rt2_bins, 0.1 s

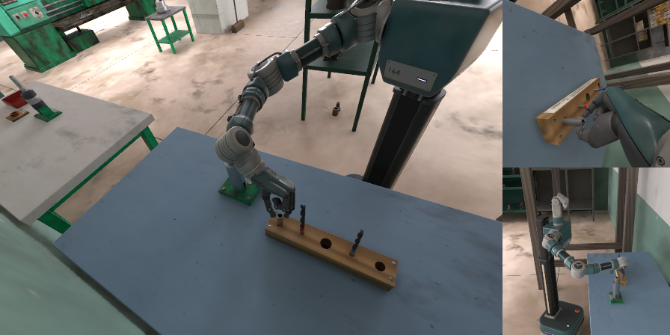R 595 19 881, 33 35 -88, -72 70 1, 9, tips 15 29 124, 15 64 125, 6 43 74, -10 40 66, -22 39 60. Base. Camera 788 265 1431, -32 -58 -75, -79 60 -13

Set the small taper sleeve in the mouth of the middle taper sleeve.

0 128 128 127 128 128 128 244 128 130 128 128 127 128 128 128 128 128 128 128 128 128 128 128 128 128
